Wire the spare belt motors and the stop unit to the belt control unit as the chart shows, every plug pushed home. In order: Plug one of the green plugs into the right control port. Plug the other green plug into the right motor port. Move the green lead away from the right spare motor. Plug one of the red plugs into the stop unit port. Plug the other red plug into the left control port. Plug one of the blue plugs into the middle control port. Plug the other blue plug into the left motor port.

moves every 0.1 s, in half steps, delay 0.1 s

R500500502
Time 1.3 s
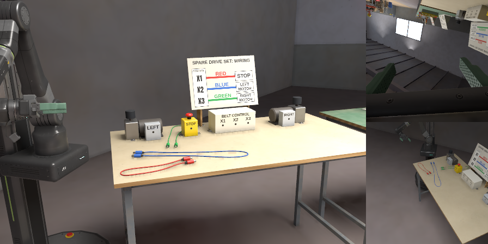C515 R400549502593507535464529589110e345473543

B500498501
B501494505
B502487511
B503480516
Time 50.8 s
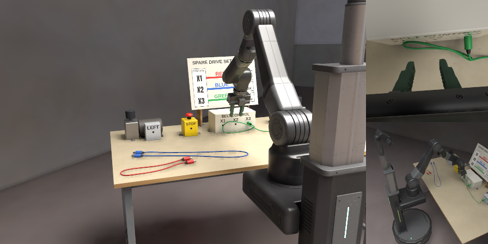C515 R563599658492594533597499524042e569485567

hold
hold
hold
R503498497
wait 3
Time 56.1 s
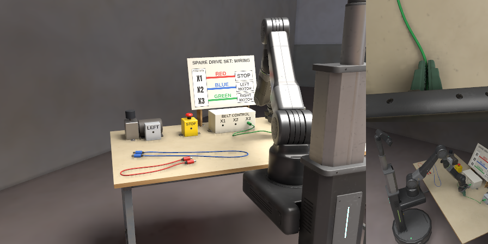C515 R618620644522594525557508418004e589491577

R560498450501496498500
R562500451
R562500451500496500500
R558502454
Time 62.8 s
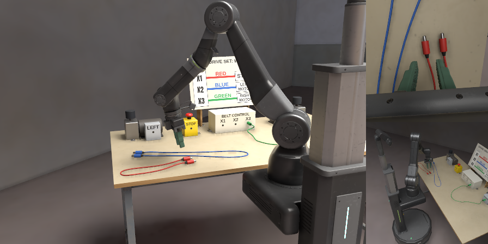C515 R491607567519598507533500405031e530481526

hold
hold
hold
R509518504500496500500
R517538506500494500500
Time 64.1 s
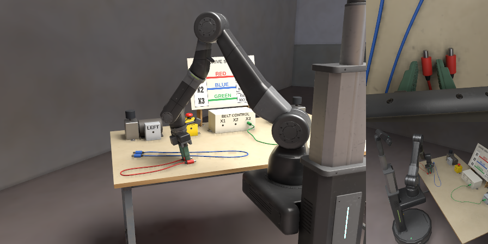C515 R496624569519598507538500408030e522488532

hold
R503500499500500500470
hold
hold
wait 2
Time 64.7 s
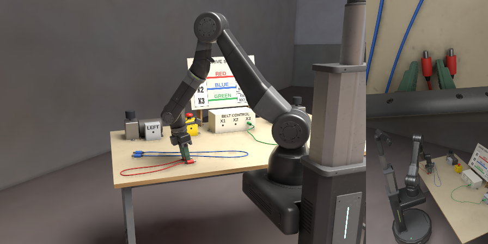C515 R496624569518598508538500408023e522489532

hold
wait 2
R503474508
R506448517500498500500
R510430530500494500500
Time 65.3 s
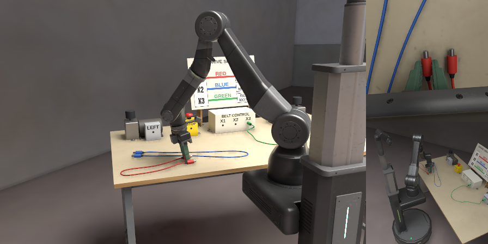C515 R496621571518598508538500408016e523488532

R511428538500488500500
R512450547500476500500
R512478552502468501500
R513494554502466501500
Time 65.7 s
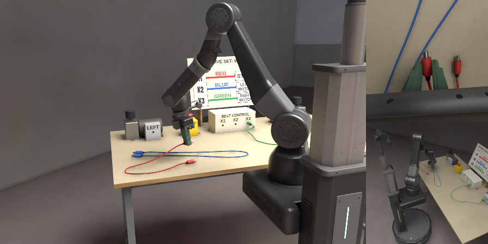C515 R499609580517598510550500414016e532482532

R514496553500464500500
R514498553500464500500
R512498552502464501500
R512498552502464501500
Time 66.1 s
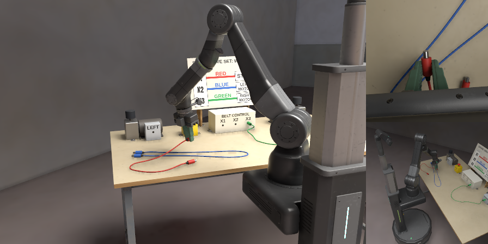C515 R501609591514598514571500430016e534482537

R512496552500464500500
R512496552501464498500
R512496552502464501500
R512498552502464501500
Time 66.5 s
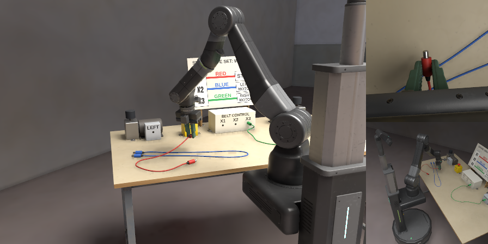C515 R503608603510598517587500452016e536483542

R513498550500464500500
R511496549500464500500
R513496550500466500500
R513496550502466501500
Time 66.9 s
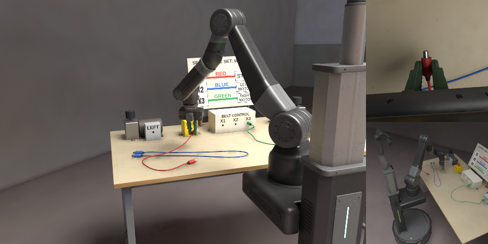C515 R505608614505598519597500477016e538485548

R513498550502464501500
R513496550502464501500
R512496552500464500500
R510498553501464498500
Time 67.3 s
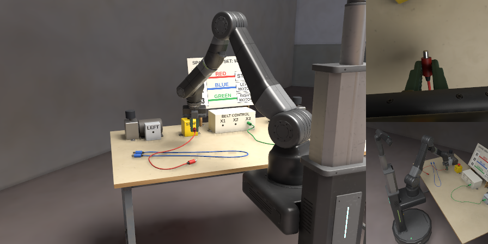C515 R507608625499598520600500503016e540487553

R506506556500468500500
R500518556500478500500
R494526555502486501500
R490528548
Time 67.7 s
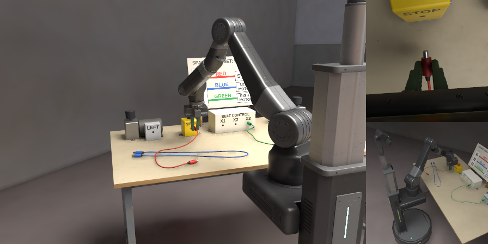C515 R507610637496598519597500523016e540492561

R492524538
R497514520
R500504506500500500500
hold
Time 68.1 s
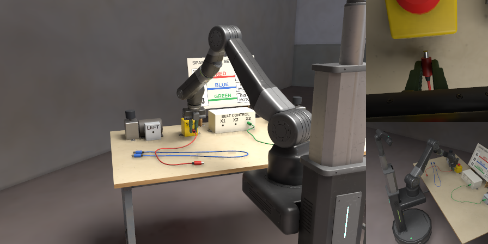C515 R506615644495598520597500525016e538498568

hold
hold
hold
R501496498
hold
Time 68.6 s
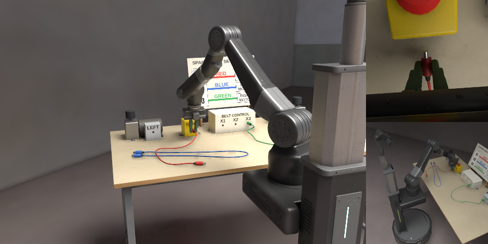C515 R505615644495598520597500525016e537498568

hold
hold
R503498510
R502500518
R501500520
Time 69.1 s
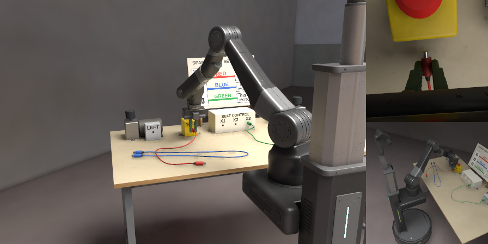C515 R505615646495598520597500525016e537498568

R499500515
R498498512
R498498512
R498496512
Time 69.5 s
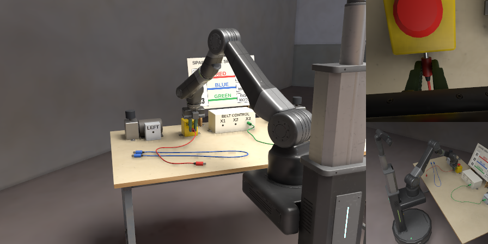C515 R505615649495598520597500525016e537501570

R499498513
R499496515
R498498516
R497498518
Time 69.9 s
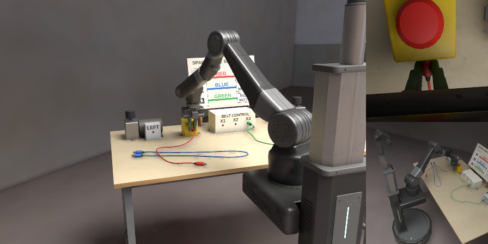C515 R504615651495598518597500525016e537502572

R497498520
R498498516
hold
hold
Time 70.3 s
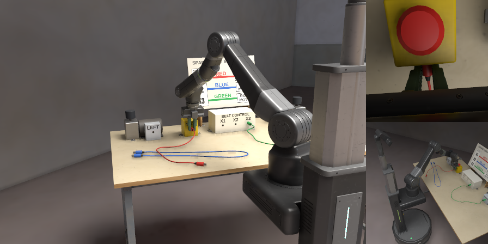C515 R504615652496598518597500525016e536504573

hold
R500498504
R503498497
R504496495
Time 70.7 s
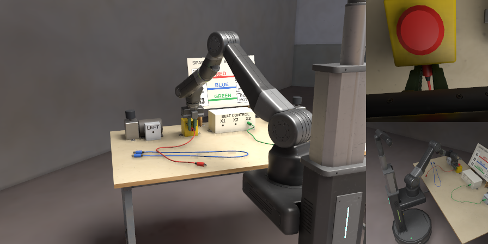C515 R504615652495598519597500525016e536504573

hold
R503496497
hold
hold
R503496499
R502496501500500500515
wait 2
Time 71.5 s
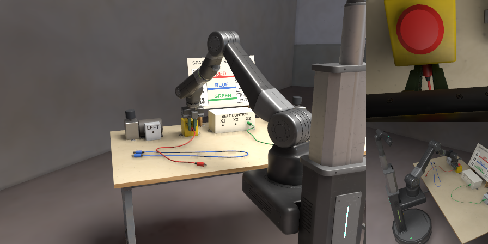C515 R504615652495598519597500525016e537503572

hold
hold
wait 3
R505474487
R509450471500502500500
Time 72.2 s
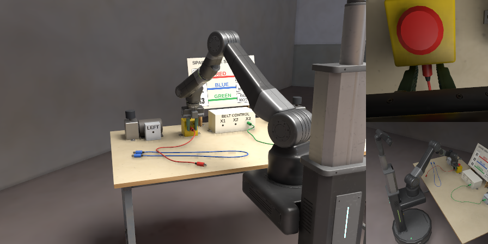C515 R504615652495598519597500525031e537503572

R514442447500510500500
R519454428499518497497
R523472412499526497500
R526490405499534497500
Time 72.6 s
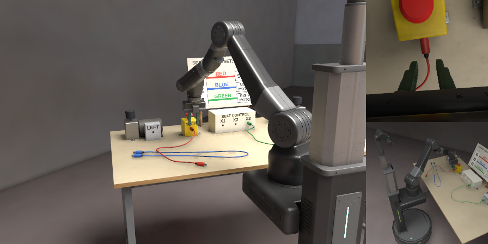C515 R507605642497598520598499518031e540493563

R522500410499538497500
R516500420498538499500
R510500431498538499500
R507500436497538497500
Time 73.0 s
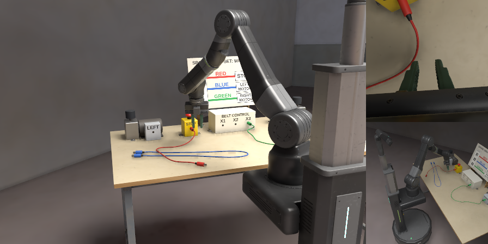C515 R511604624503598519600498491028e542485552

R503502441497538497500
R502500445498536499500
R501500447498536499500
R499500448496538499500
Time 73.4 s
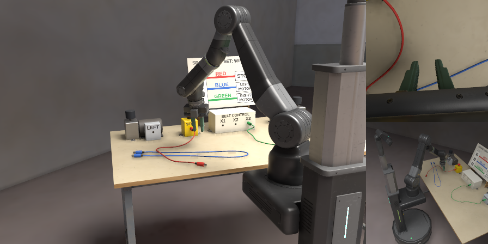C515 R512604611510598516593497464028e541482546

R496500449496538499500
R498500450498538499500
R500500451498538499500
R500500451497538501500
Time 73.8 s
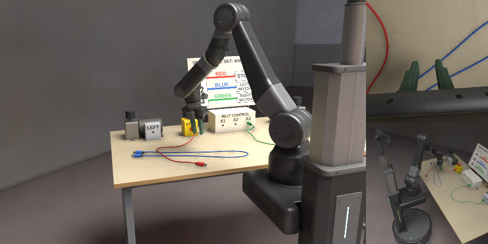C515 R511605600515598511579495440028e540481542

R498502450496536500500
R498500450496536500500
R496500449497538501500
R496500449498538499500
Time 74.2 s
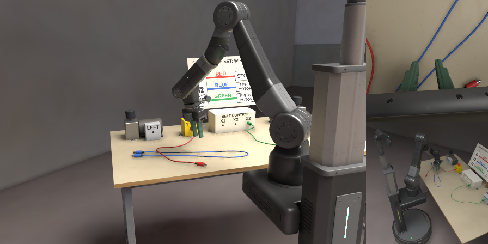C515 R510605590517598504560493420028e540479538

R498502450496538499500
R498500450497538501500
R498500450497536501500
R496500449497536501500
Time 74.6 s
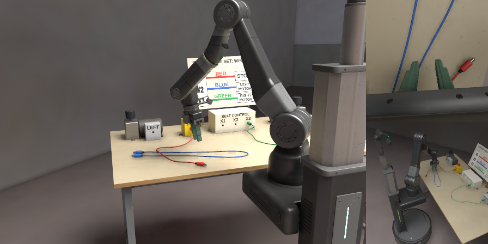C515 R509605579517598498535492406028e540478534

R495502451497538501500
R495500451497538503500
R496500449497538503500
R498500450497536501500
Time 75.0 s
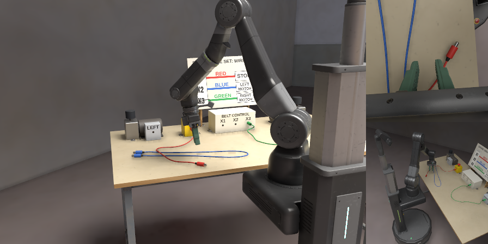C515 R508606569515599492507490401028e540477531

R496500454497536501500
R497500458497534501500
R497500464497526501500
R499500474499518502500
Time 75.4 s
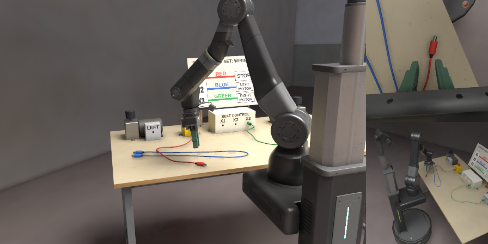C515 R507606559511598487481489402028e542475527

R501500485499510502500
hold
hold
hold
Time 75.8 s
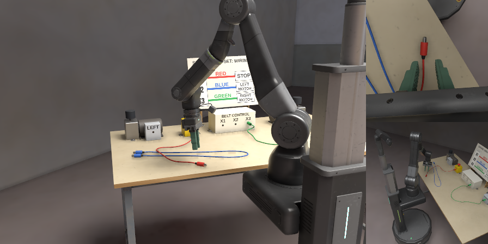C515 R507606555509598485473488405028e543474525

hold
hold
R502500501
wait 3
R508520497500502500500
R513540494500504500500
R516552493500504500500
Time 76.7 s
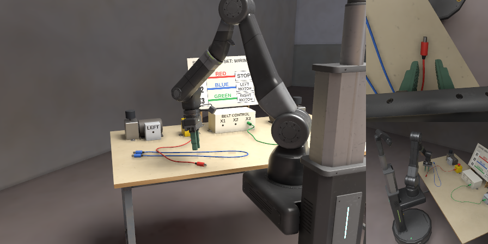C515 R507608555509598485472488405028e541475526

R516554493
R511546494500502500500
R508536497
R507526498
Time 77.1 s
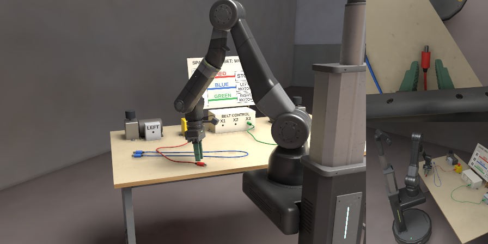C515 R510619554509598485470488405028e534480530

R507522498
hold
R503504499
hold
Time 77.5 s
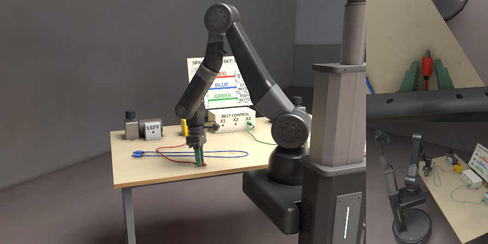C515 R511624553509598485470488405028e531482532

R503500499500500500473
hold
hold
hold
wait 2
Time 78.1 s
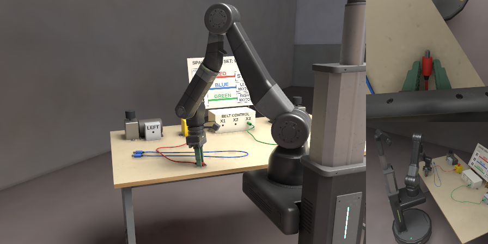C515 R511624553509598485470488405016e531482532

hold
hold
R505474508
R510446519
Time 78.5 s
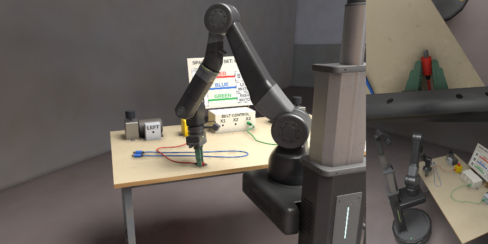C515 R511624553509598485470488405015e531482532

R518430531499494502500
R524430539500486500500
R525452546503476499500
R528480549503468499500
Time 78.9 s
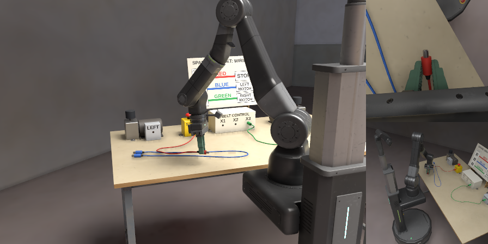C515 R514611560509598485475488404015e542476530

R527496551503466499500
R527498551503464499500
R527498551503464499500
R527498551502464501500
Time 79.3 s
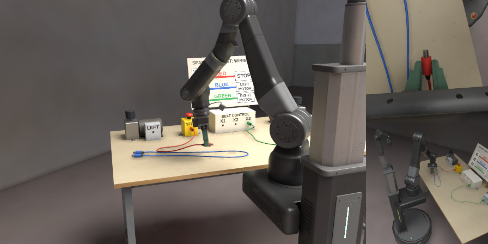C515 R519608571513599489499489401015e545476533

R527498551504464501500
R526498551504464501500
R526498551503464499500
R526498551503464499500
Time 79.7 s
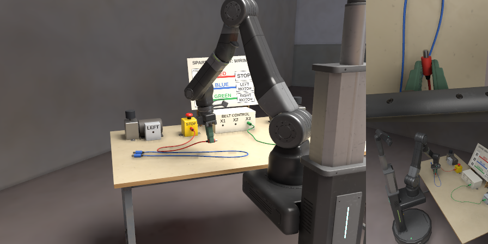C515 R524608582515599495526491404015e546476538

R527498551504464501500
R527498551504462501500
R526498551502464501500
R524498550502464501500
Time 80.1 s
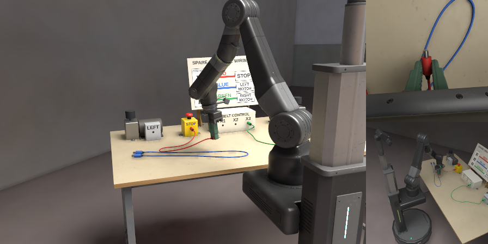C515 R530608593515599500551493414015e548477542

R526498551502464501500
R526498549504464501500
R526498551504464501500
R524498550502464501500
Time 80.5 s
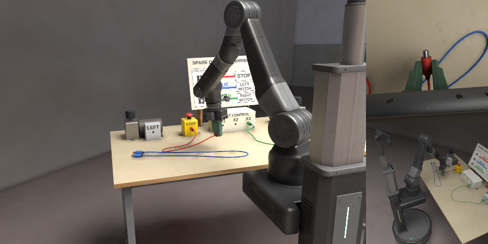C515 R535608604513599505572494431015e550479547

R524498548502464501500
R526498551501464503500
R526498551501464503500
R524498550502464501500
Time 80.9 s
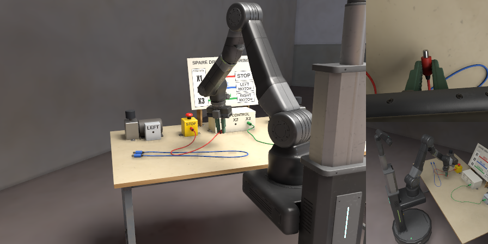C515 R540608615510599510588496453015e553480552

R523496547502464501500
R524496548501464503500
R526498549501464503500
R524498548501464503500
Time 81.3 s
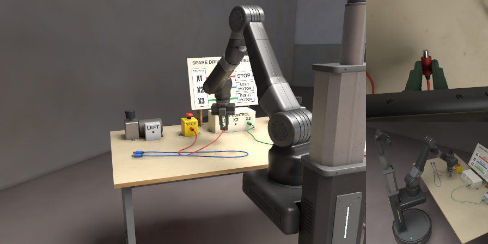C515 R544607626506599512598497478015e556482558

R523496547502464501500
R523498547502464501500
R521502551501464503500
R520506555499466502500
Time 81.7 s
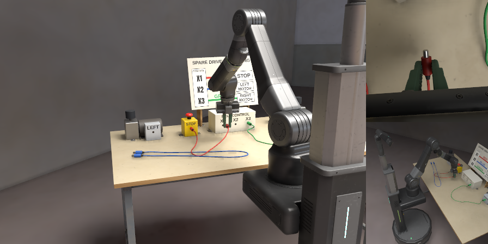C515 R549607637501599514600498505015e560485563

R510516557499476502500
R498526555502486501500
R490530548502494501500
R490526537
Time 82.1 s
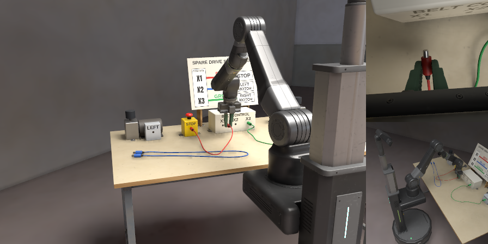C515 R551611650497599513597500523015e561491573

R494514521
hold
hold
hold
